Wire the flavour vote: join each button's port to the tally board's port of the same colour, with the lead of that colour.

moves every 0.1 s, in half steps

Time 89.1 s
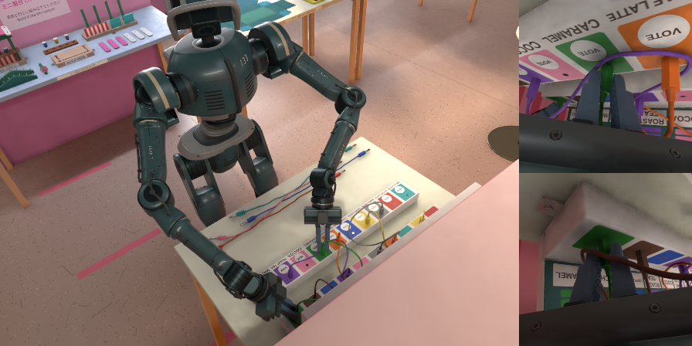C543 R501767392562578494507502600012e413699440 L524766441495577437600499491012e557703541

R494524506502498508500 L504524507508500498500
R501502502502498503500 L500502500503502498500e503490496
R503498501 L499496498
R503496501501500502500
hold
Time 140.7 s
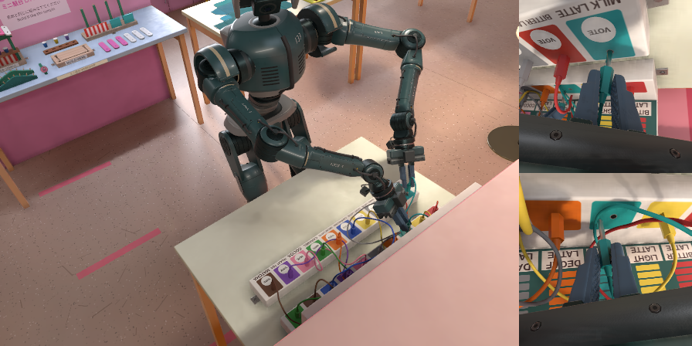C543 R588759453550579466556500583013e490691480 L601761497506579440600498508013e615683594

R505494509
R514492517
R516494516
R511498512
R505506504
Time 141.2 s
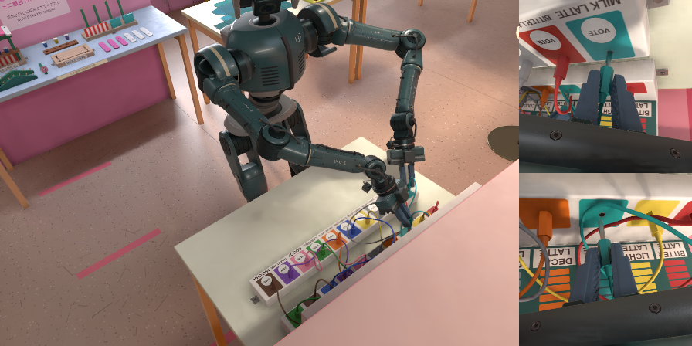C543 R591758456550579465556500583013e492690482 L601761497506579440600498508013e615683594

R501510502
R500514500
R500514500
R501510502
R498506501
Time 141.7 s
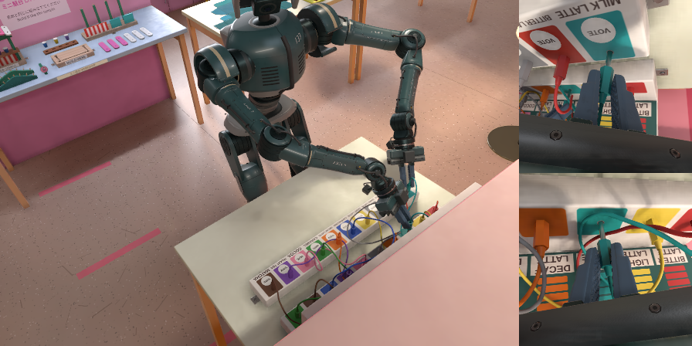C543 R591761457550579466556500583013e493692483 L601761497506579440600498508013e615683594

hold
hold
R498492501
R498484501
R500482500
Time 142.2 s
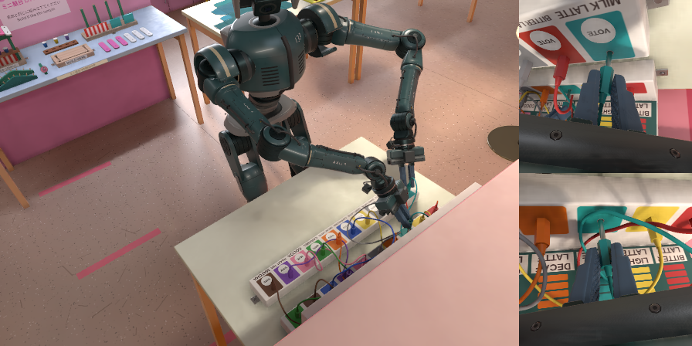C543 R591759457550579466556500583013e492691482 L601761497506580440600498508013e615683594

R503488498
R513496495
R521500493
hold
R503500501
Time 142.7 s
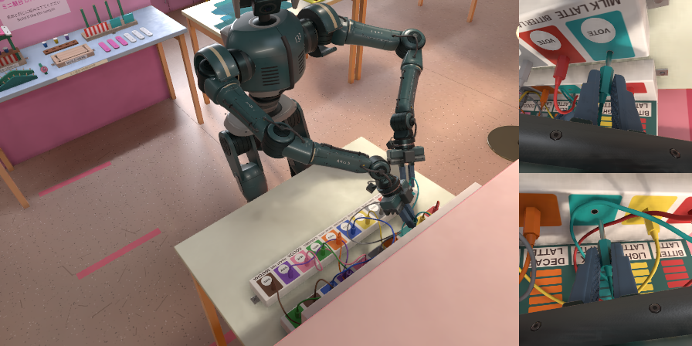C543 R594758456550580466556500583013e496691485 L601761497506579440600498508013e615683594

R489498504e488490486
R480498505 Le501494497
R484502504
R494510501
R500514500
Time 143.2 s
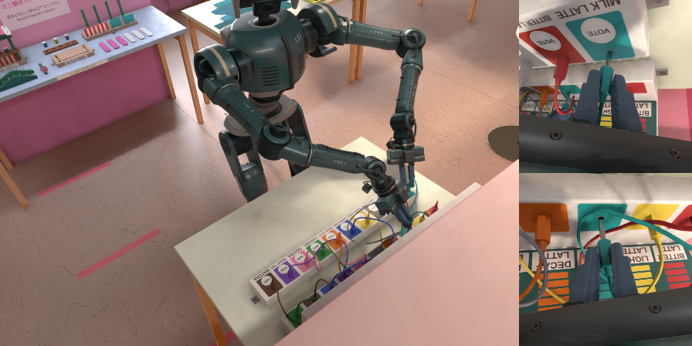C543 R591759456550579466556500583013e493690482 L601761497506580440600498508013e615682594

R501514502
R501510502
hold
hold
hold
R497510499 L500510500
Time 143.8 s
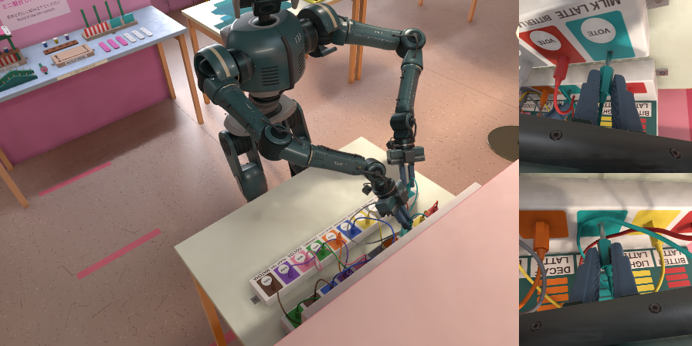C543 R591761457550579465556500583013e493692483 L601761497506579440600498508013e615682594

R497522499 L499522503
R496530500501500502500 L499530503503500501500
R496534500502500503500 L498538505
R494536501503500505500 L500540509505500502500
R492540502504502507500 L500548512508498502500
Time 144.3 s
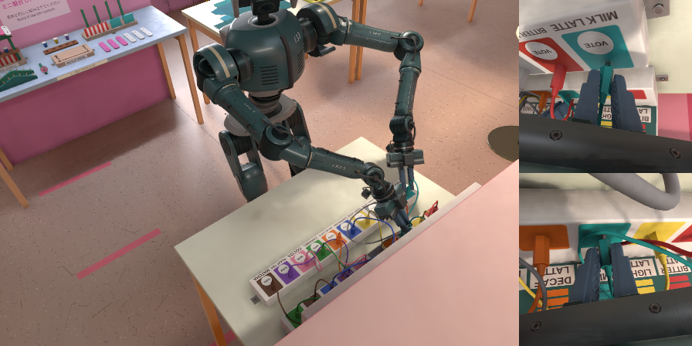C543 R591766457551579466556500583013e494695485 L601766497506579438600499508013e614685594

R489544501 L500550512512498500500
R489538501 L498538513
hold
hold
R494518501503500505500 L498520505507502501500
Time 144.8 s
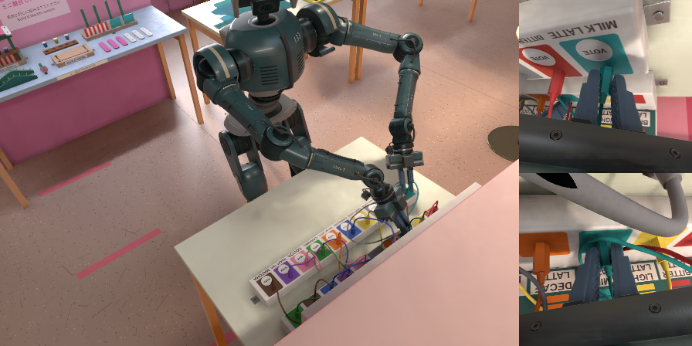C543 R591767457551579465557500582013e495696486 L601767497507579438600498508013e614687593

R499502498501498502500 L497502499503502501500
R500498500 L499498498
hold
hold
R500498500498500501510 L497498499502500499510
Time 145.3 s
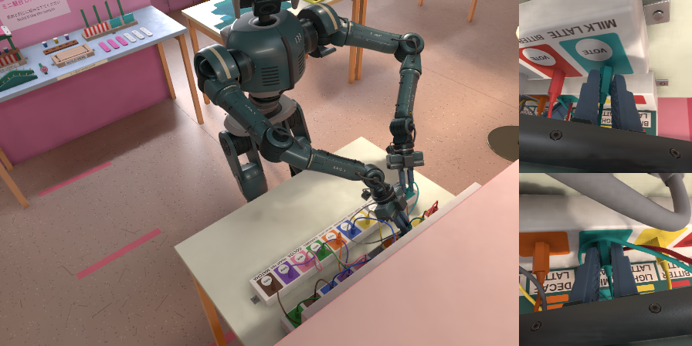C543 R591767457551579466556500583013e494696485 L601767497506579439600499508013e614686594

R500498500498500501509 L497498499502500499509
R500498500500500500500
hold
R498498501 L501498502
R490484506 L500486512
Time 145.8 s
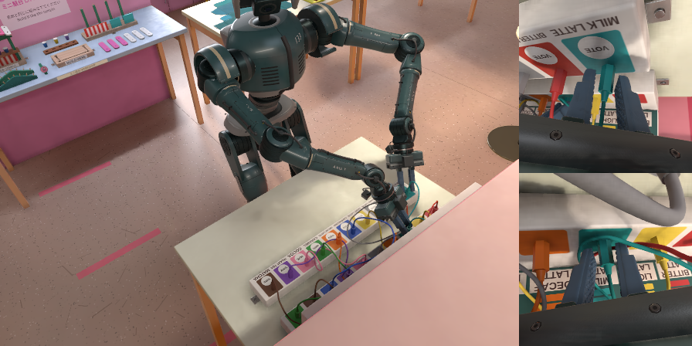C543 R591766457551579466556500583022e494695485 L600766497506580440600498507022e614686593

R479466512e473472467 L498468522e512476525
R472444520e462458457 L498444533e513464539
R467426523e457452455 L495424537e515454547
R462408519e452446456 L490408531
R458396514503502501500e454438459 L483402519501496502500
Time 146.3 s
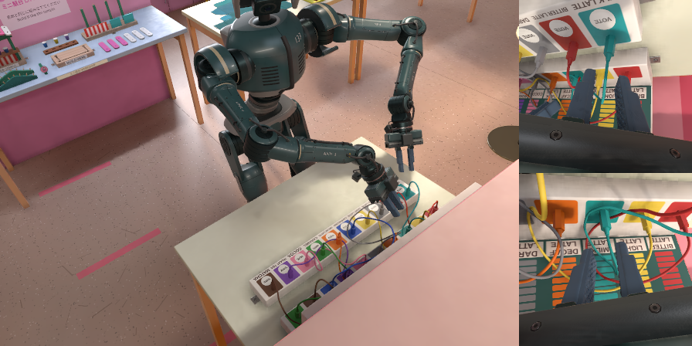C543 R582747462551579465556500583022e484684474 L599747505506579440600498508022e617676603

R444398511505504504500 L474406507504492503500
R431412511506506506500 L466418501506488503500
R410442511507506508500 L455444498508486502500
R392470512507506508500 L448470497508484502500
R382490513507506508500e405484477 L443490497509484504500
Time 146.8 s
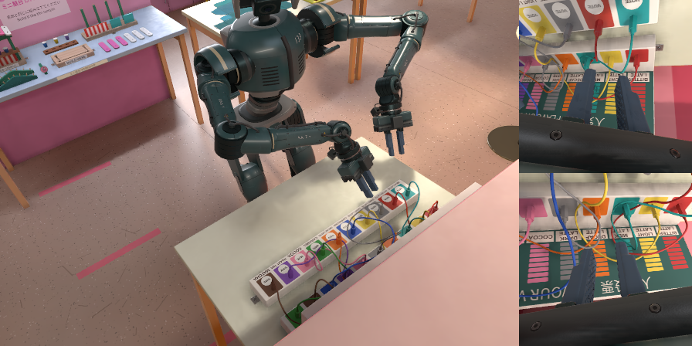C543 R559731465545583467560499580022e465673465 L588731505512583446598500520022e617669600

R381498516507508508500e406482484 L442498498509484504500
R381502516507508508500 L442502498508484502500e490496441
R383504515507508508500 L444502499508484502500
R394500511507506508500 L449500499509484504500
R407504511505506509500 L456502499509484504500
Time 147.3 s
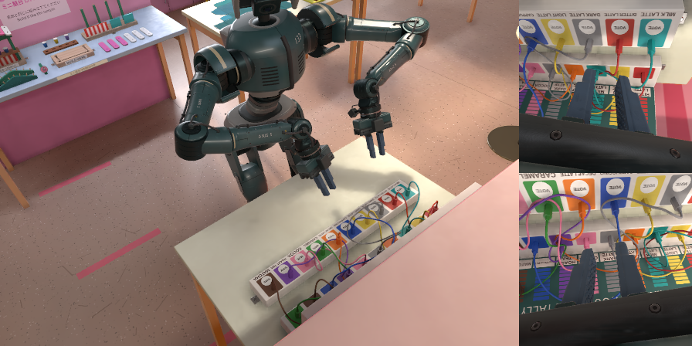C543 R529730469537587468566499576022e440669464 L573731505516588455594500535022e615669586

R431502509505506509500 L468500500508486502500
R456502507506506506500 L479502500505490502500
R479502503 L490500499503494501500
L497500499
R500502500501500502500
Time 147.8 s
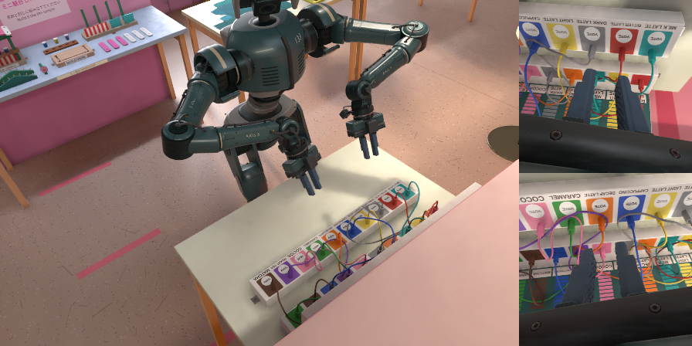C543 R520731470534589470568499573022e431669465 L569731505519589459591500541022e612669579

R500500500
hold
hold
hold
hold
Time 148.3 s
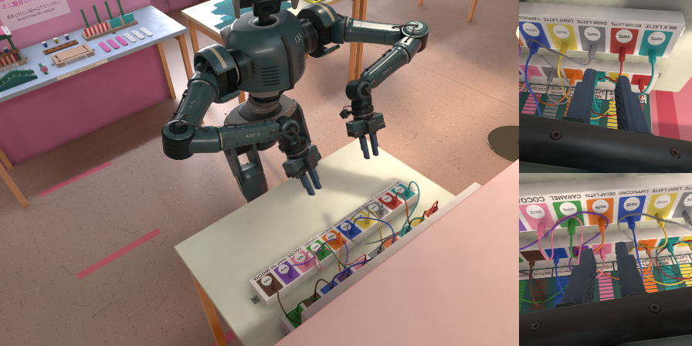C543 R520731470533589470568500573022e431669465 L569731505519589459591500541022e612669579

hold
hold
hold
hold
hold
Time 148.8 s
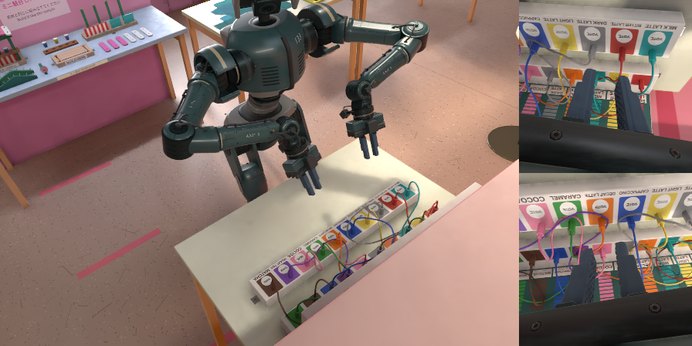C543 R520731470533589470568500573022e431669465 L569731505519589459591500541022e612669579

done
